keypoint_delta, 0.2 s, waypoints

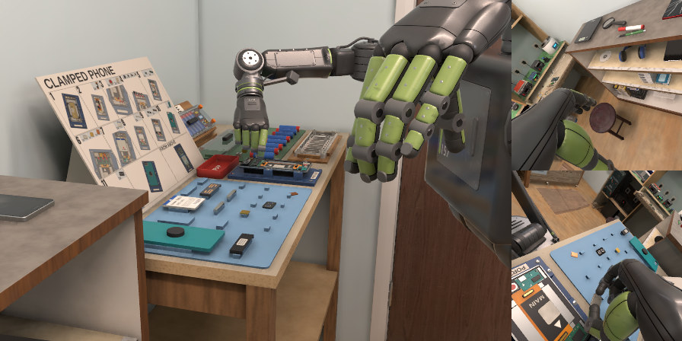R 10 331 1186, 2 100 -1, 7 -1 -100, 7, tips 18 31 107, 18 62 108, 6 45 64, -10 42 58, -22 41 52. L 127 111 428, 0 100 -1, 81 0 59, 96, tips 15 12 123, 21 -106 124, 4 -106 125, -13 -107 122, -28 -104 102. Base. Camera 388, 0 29 96, 100 -1 0

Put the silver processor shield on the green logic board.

R496505527504499494493499508t500504498i501495498m500500500r501499500l501499501 L500500500501500499500500500 B500500500
